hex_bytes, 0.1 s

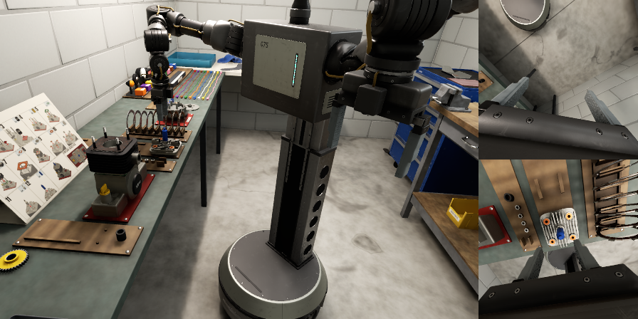R -294 449 1157, 0 100 -1, 7 1 100, 59. L 214 216 425, 0 100 0, 65 0 -76, 110. Base. Camera 1442, 2 49 87, 100 -5 0

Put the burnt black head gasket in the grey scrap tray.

818774701800800800676800800800800800800000800800800
